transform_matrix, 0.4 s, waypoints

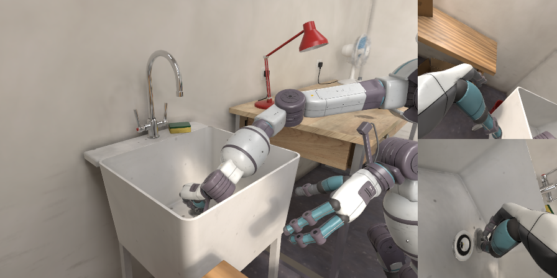R 937 -85 640, -14 -50 -85, 84 -52 16, 10, tips 22 39 153, 30 73 155, 6 65 153. L 689 304 897, 72 -40 -56, -40 -91 13, 119, tips 21 13 152, 30 -130 154, 6 -130 154. Camera 891 826 1267, 0 -94 -35, -100 0 0
right matrix: 0.526 0.838 -0.143 0.937 0.693 -0.520 -0.500 -0.085 -0.493 0.164 -0.854 0.640; gripper: 0.010; thumb: 0.022 0.039 0.153; index: 0.030 0.073 0.155; middle: 0.006 0.065 0.153
left matrix: 0.564 -0.399 0.723 0.689 -0.127 -0.907 -0.401 0.304 0.816 0.134 -0.562 0.897; gripper: 0.119; thumb: 0.021 0.013 0.152; index: 0.030 -0.130 0.154; middle: 0.006 -0.130 0.154

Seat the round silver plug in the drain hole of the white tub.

right matrix: 0.465 0.875 -0.131 0.936 0.706 -0.456 -0.542 -0.087 -0.534 0.160 -0.830 0.595; gripper: 0.000; thumb: 0.025 0.050 0.151; index: 0.029 0.062 0.151; middle: 0.006 0.066 0.153
